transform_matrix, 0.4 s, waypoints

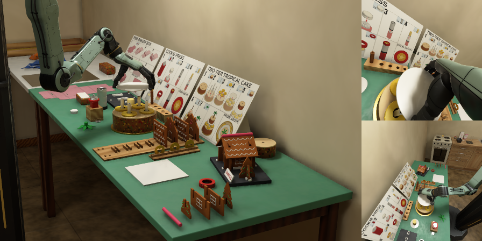R 460 251 188, 1 -1 -100, 96 -29 2, 115, tips 20 -29 139, 28 140 140, 6 141 140, -16 135 140. Base. Camera 53 -2196 855, 23 92 -32, 97 -25 0
matrix: 0.286 0.958 0.015 0.460 0.958 -0.286 -0.007 0.251 -0.003 0.016 -1.000 0.188; gripper: 0.115; thumb: 0.020 -0.029 0.139; index: 0.028 0.140 0.140; middle: 0.006 0.141 0.140; ring: -0.016 0.135 0.140
base: 0.000 0.000 0.000

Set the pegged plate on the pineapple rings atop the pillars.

matrix: 0.285 0.958 0.017 0.459 0.958 -0.285 0.002 0.249 0.007 0.015 -1.000 0.172; thumb: 0.018 -0.027 0.139; index: 0.027 0.134 0.142; middle: 0.006 0.136 0.141; ring: -0.016 0.132 0.141
